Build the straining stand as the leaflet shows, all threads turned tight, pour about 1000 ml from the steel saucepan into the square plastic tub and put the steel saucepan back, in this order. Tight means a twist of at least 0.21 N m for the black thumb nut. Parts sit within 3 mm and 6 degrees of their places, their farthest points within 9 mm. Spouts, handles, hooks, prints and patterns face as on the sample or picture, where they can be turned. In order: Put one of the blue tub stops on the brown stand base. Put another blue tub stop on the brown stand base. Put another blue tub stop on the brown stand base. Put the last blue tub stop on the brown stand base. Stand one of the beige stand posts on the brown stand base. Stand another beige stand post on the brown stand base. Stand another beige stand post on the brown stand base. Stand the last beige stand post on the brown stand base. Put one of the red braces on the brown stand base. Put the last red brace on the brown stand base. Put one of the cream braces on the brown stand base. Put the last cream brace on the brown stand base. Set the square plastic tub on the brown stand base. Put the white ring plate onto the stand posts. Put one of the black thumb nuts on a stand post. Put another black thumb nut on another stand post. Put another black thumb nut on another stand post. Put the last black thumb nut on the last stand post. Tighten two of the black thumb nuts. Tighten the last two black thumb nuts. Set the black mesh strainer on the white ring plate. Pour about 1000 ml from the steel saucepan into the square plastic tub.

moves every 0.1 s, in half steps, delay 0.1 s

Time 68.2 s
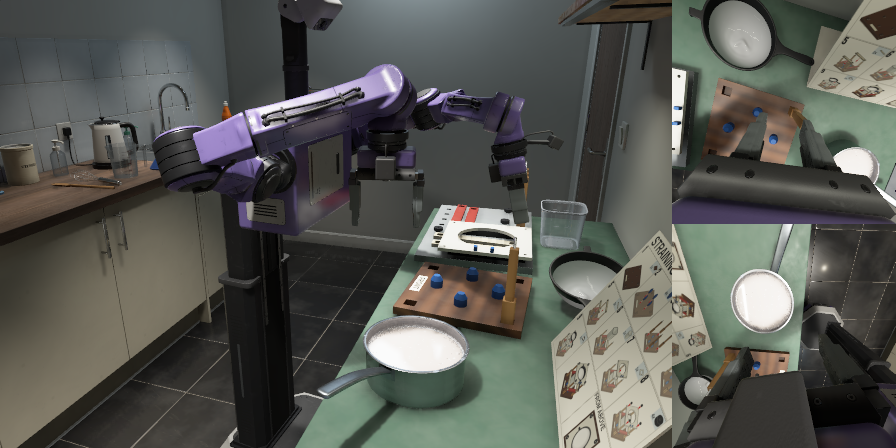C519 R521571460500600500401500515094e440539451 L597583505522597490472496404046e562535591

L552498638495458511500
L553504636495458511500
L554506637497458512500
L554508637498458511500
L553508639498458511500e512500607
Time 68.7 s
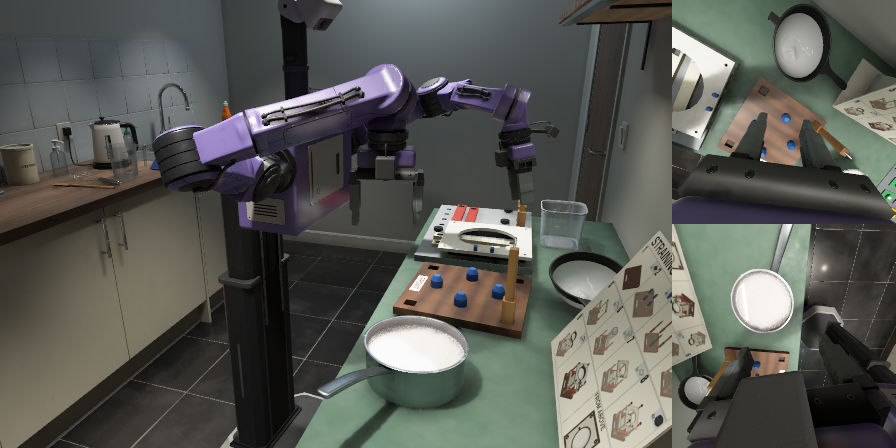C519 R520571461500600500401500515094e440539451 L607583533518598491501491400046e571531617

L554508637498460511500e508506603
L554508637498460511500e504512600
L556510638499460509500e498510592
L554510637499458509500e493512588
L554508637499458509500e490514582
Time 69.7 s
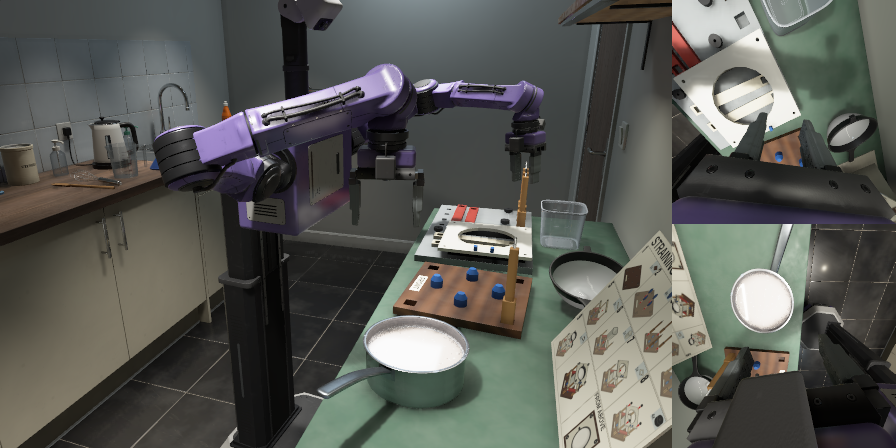C519 R520571461500600500401500515094e440539451 L628585586509599495554491416046e570534654

L554506634502458508500e488520540
L554506634502458508500e492520531
L554506634503460507500e495516523
L554508634503460507500
L554508634503460507500
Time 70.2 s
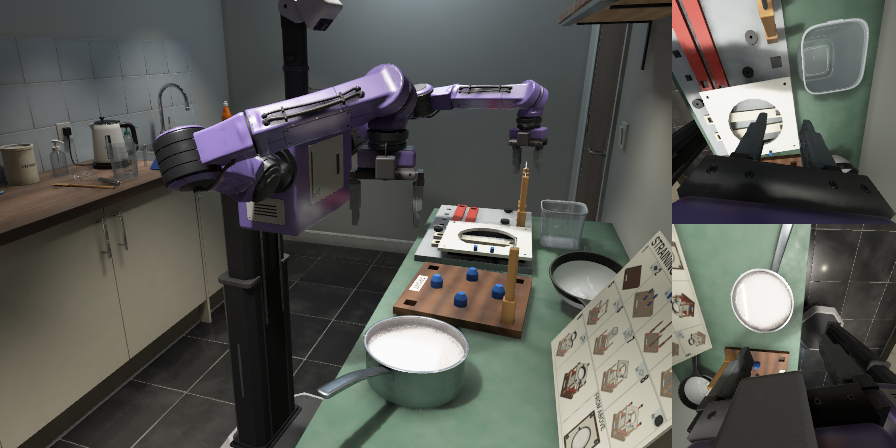C519 R520571461500600500401500515094e440539451 L639587614505600497577495436046e567538663

L552508633501460506500
L548506621502464504500
L540504600503468502500
L527502565503480502500
hold
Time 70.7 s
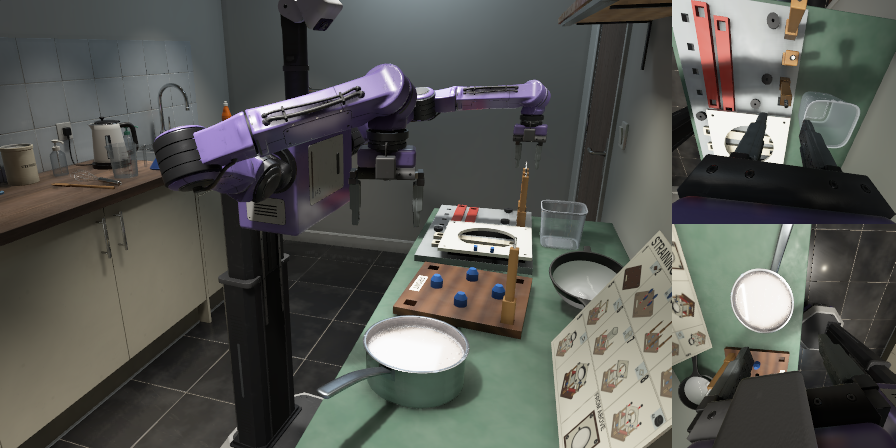C519 R521571461500600500401500515094e440539451 L650589643500600499592499461046e569540662

hold
hold
hold
L500500500
L500512500
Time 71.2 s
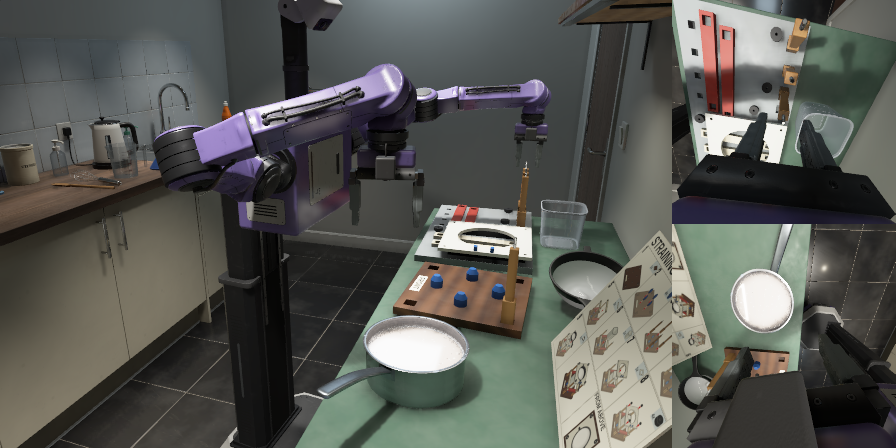C519 R520571461500600500401500515094e440539451 L652589647500600500594500466046e570541660

L498536499
L497556498
L498568499
L500570500e497528515
L500568500
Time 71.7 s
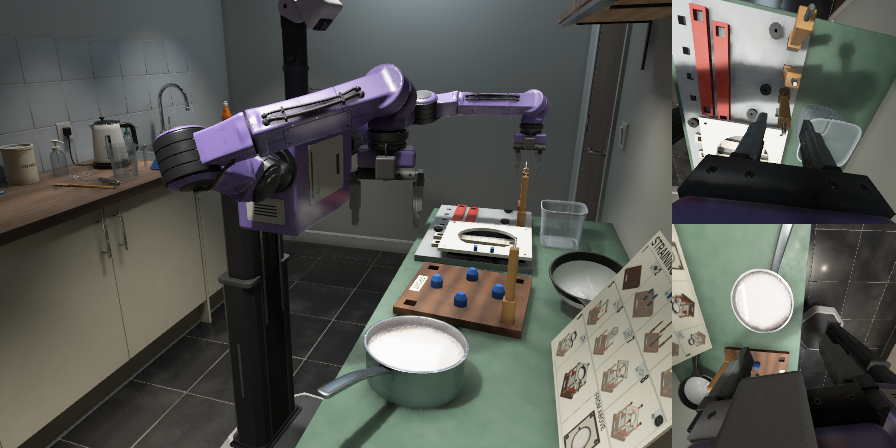C519 R520571461500600500401500515094e440539451 L652597646500600500594500465046e569543662

L500566500
L500562500
L500550500
L500532500
hold
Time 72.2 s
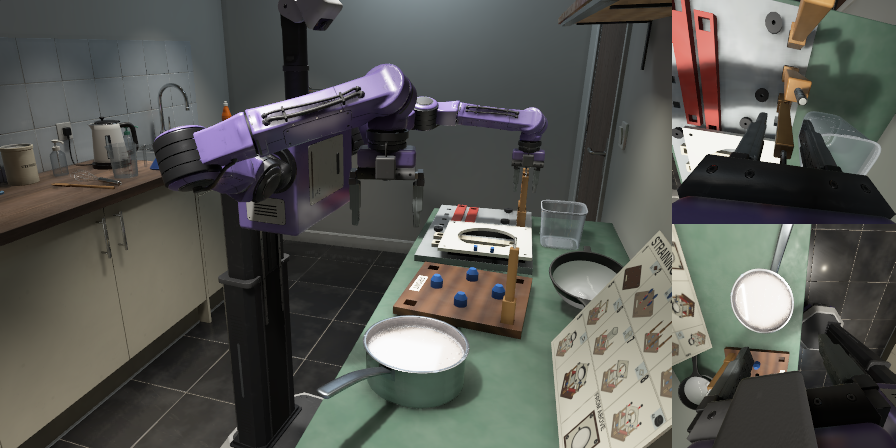C519 R521571461500600500401500515094e440539451 L652610646500600500594500465046e570548663

hold
hold
L498498499500500500460
L498500499500498500460
L500500500500500500465
hold
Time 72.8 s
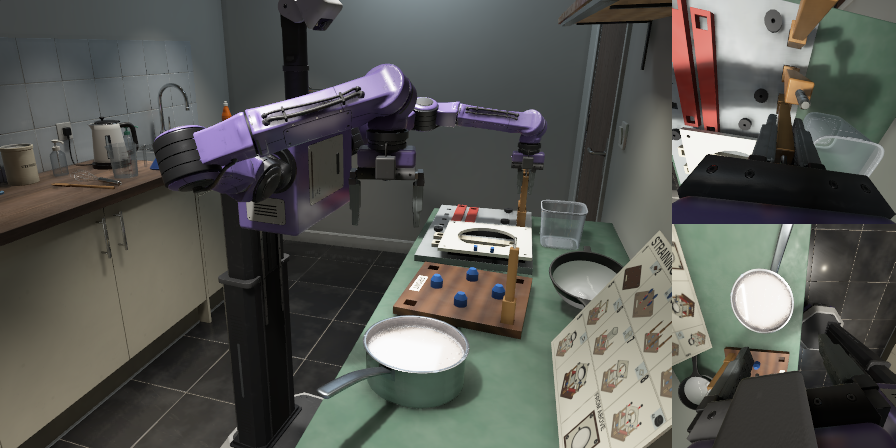C519 R520571461500600500401500515094e440539451 L652611646500600500594500466021e570548663

L500500500500500500500
hold
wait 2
L500474500
L497448498500502500500
L485432483500506500500
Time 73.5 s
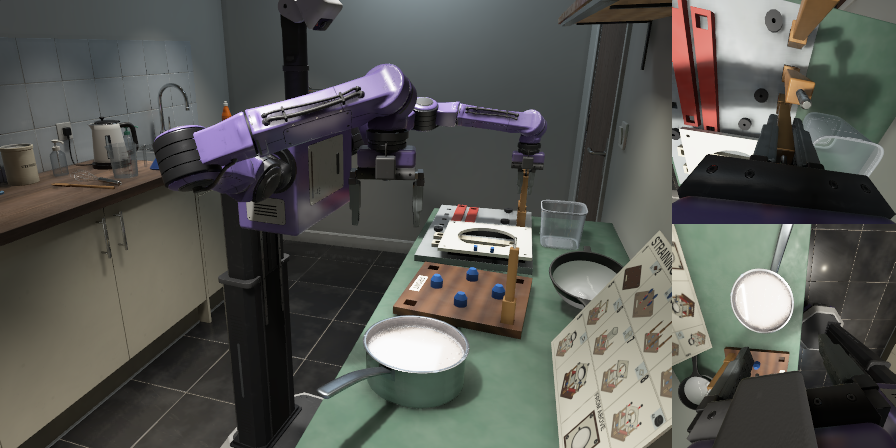C519 R520571461500600500401500515094e440539451 L652610646500600500594500466020e570548663

L467434462500514500500
L445446438500524500500e477478533
L429454419500530500500e473484538
L417462404500536500500
L411466398500538500500
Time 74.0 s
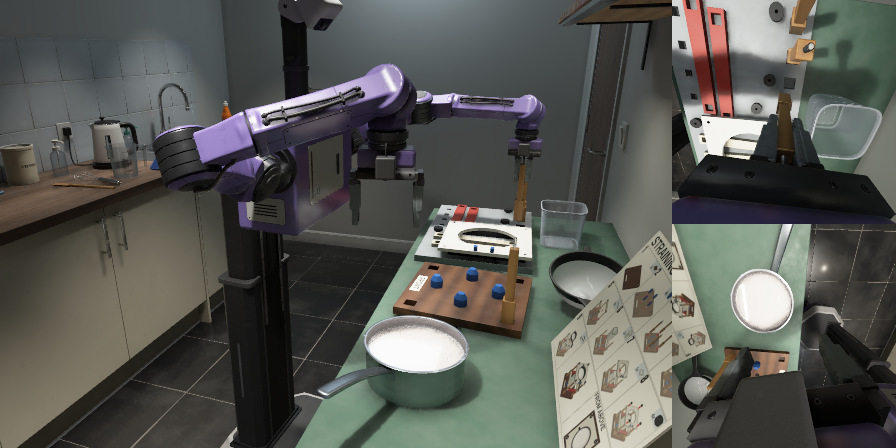C519 R520571461500600500401500515094e440538451 L645598638500600500590500456020e566543668

L407472393499540502500
L406478392499540502500
L406484392499538502500
L408488391499538502500e501486491
L408490391499538502500e506486483
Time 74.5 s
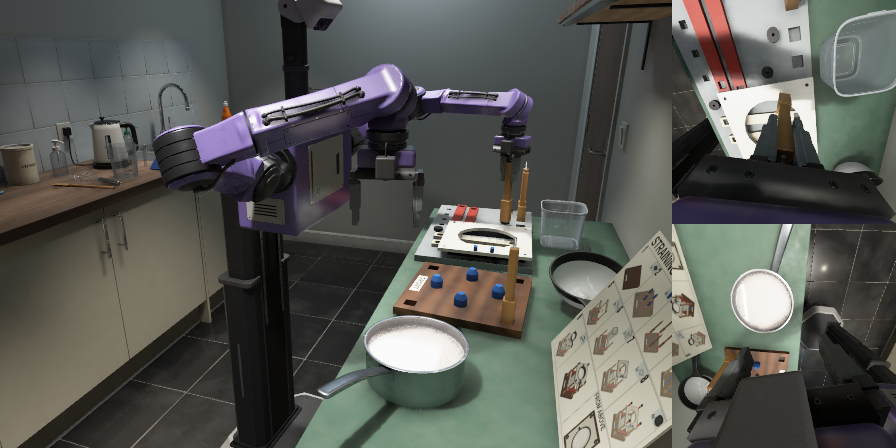C519 R520571461500600500401500515094e440538451 L627593617501600500575500433020e563539671

L407492390499540502500e510482473
L407492390499540502500e512480467
L407494390500540500500e514476459
L407494390500538500500e517476451
L406496392499538502500
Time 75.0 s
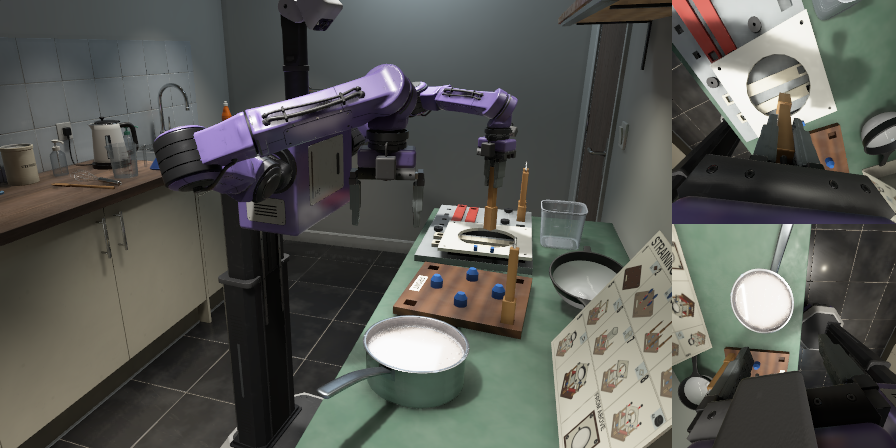C519 R521571461500600500401500515094e440539451 L608591594501600500554500416020e564536666

L406496392499538502500
L407498393499538502500
L407500393500538500500e518476424
L407502393499538502500e518482416
L407502393499538502500e515484410
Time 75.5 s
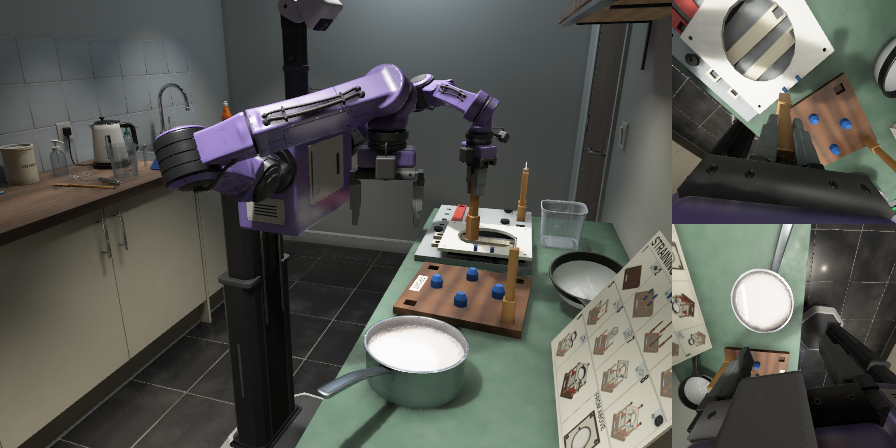C519 R521571461500600500401500515094e440539451 L590590572501600500529500404020e568530653

L407502393499538502500e511486405
L407504393497538501500e506488399
L407506390497538501500e503492395
L407512390497538501500e499498390
L408516391500538500500e494504387
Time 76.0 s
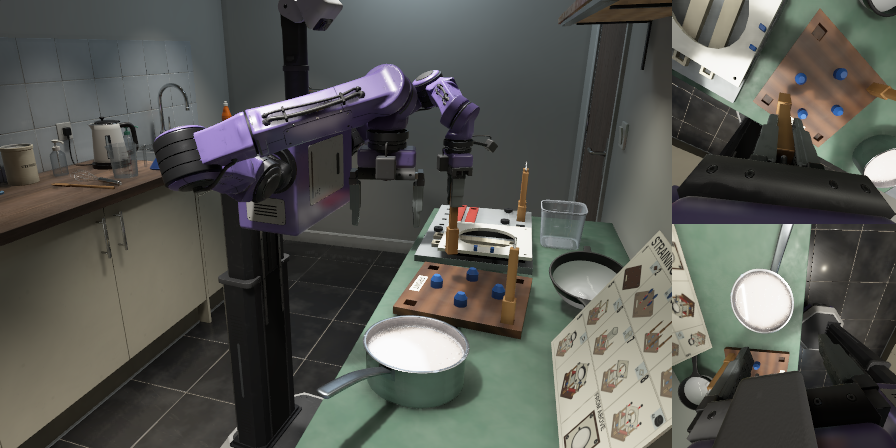C519 R521571461500600500401500515094e440539451 L573591552500600500505500400020e570527633

L409524394500538500500e489512384
L412530393498538499500e484520385
L415540395497538501500
L417546399497538501500
L427548410499534502500
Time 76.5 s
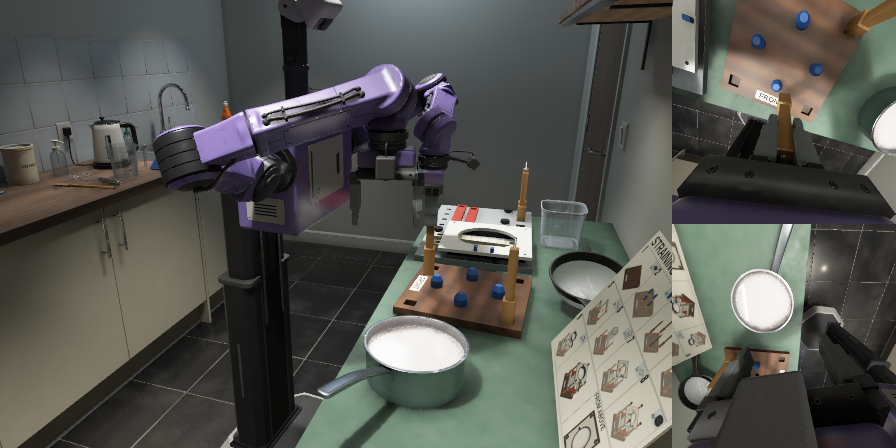C519 R520571461500600500401500515094e440538451 L552596528500600501476501403020e568529610

L439542425497528501500
L461528449497518501500
L481514474
hold
hold
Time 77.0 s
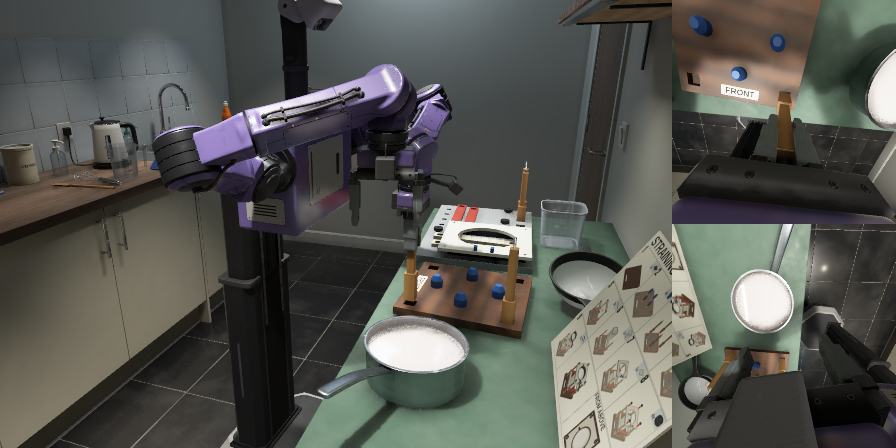C519 R520571460500600500401500515094e440538451 L541604514500600500458500409020e563534594

hold
hold
L500506500501500498500e502510497
L502512501
L503520502
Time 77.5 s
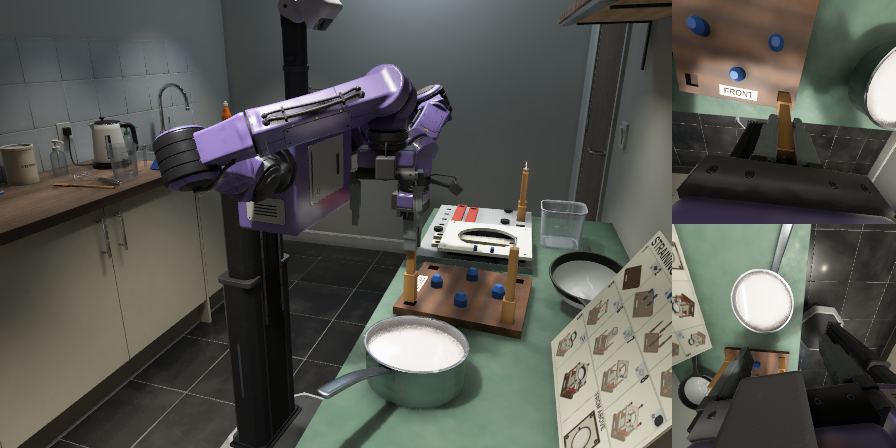C519 R520571461500600500401500515094e440539451 L541604514500600499458500409020e563534594

L502522501
L502524501502500501500
L500522500
L500518500
hold
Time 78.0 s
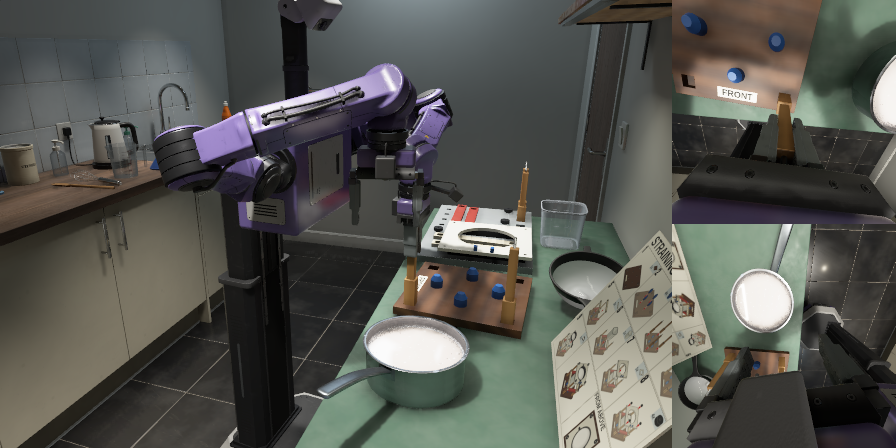C519 R520571461500600500401500515094e440539451 L541608514500600500458500409020e564537593

hold
hold
L500518500
L500524500
L500530500
L500530500
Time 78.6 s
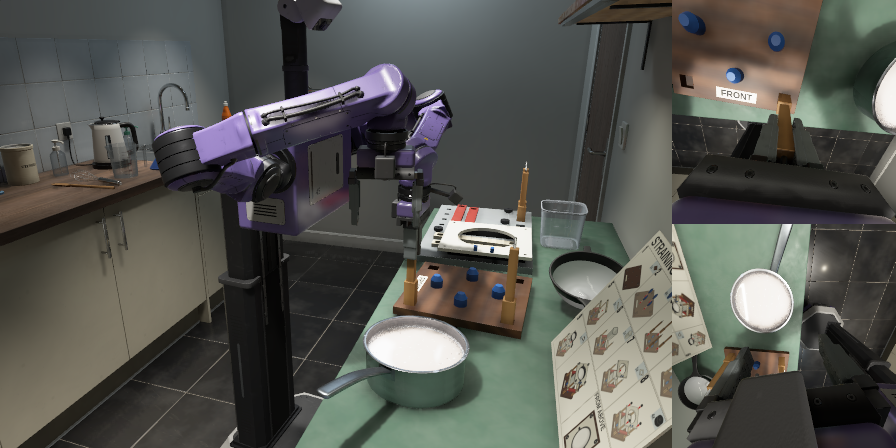C519 R520571461500600500401500515094e440539451 L541609514500600500458500409020e564538593

hold
L500524500
hold
hold
L501512498
L501502498500500500525
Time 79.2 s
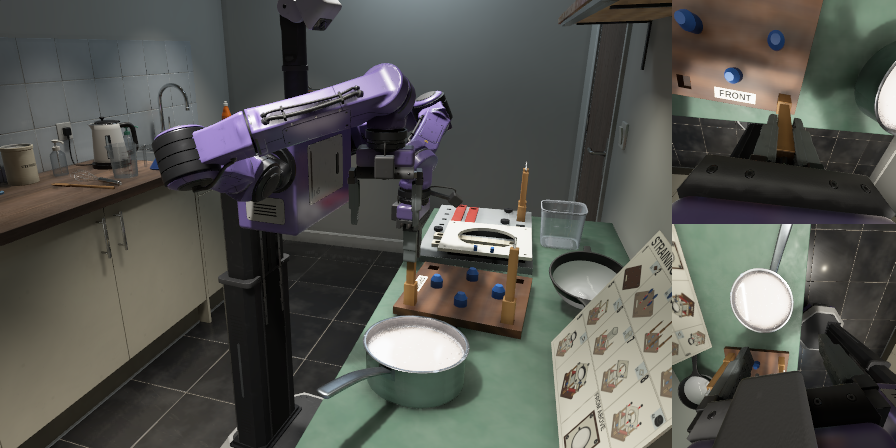C519 R520571461500600500401500515094e440539451 L541610514500600500458500409021e564538593

L501500498
hold
hold
L500492504
L501466503
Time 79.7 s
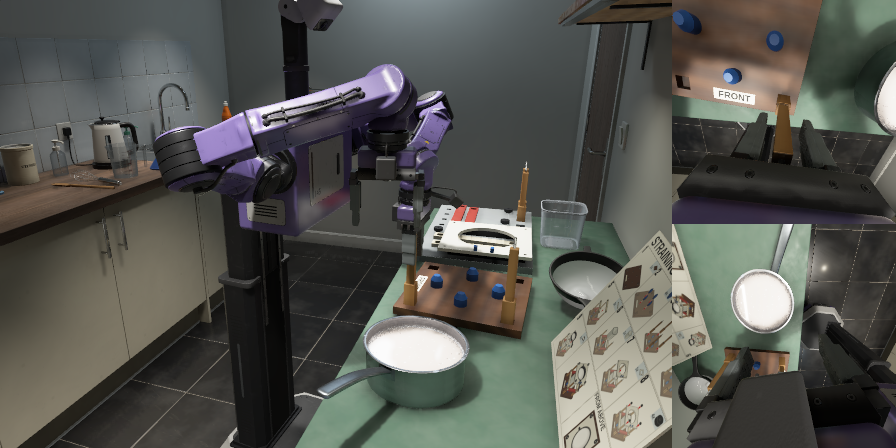C519 R521571460500600500401500515094e440539451 L541610514500600500458500409046e564538593

L500434500e495472508
L501400498e488456511
L501384503e484450514
L509394513500496500500e488450523
L522416528500492500500e498458537
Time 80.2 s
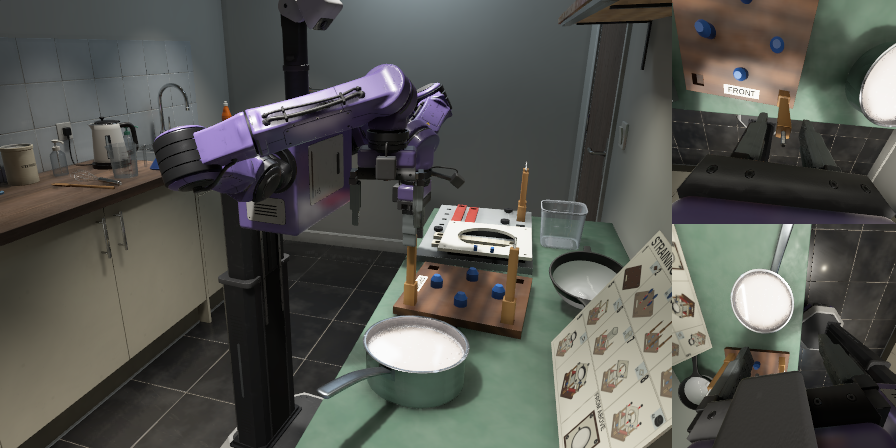C519 R521571460500600500401500515094e440538451 L541597514500600500458500409046e563532595

L545442553500482500500e514466559
L566462578500474500500e525474583
L583476596500466500500e531478603
L590486608502464501500e530486612
L590492612502464501500e526492614
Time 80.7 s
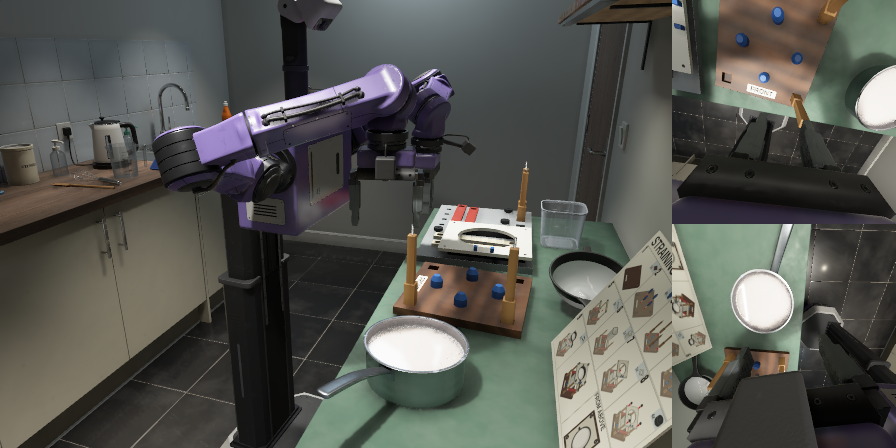C519 R520571460500600500401500515094e440539451 L549585523500600500468500405046e565525608

L590496612503464499500e521498616
L590500612503464499500e515504614
L591502613503462499500e509510612
L591504613502462501500
L591506613500462500500
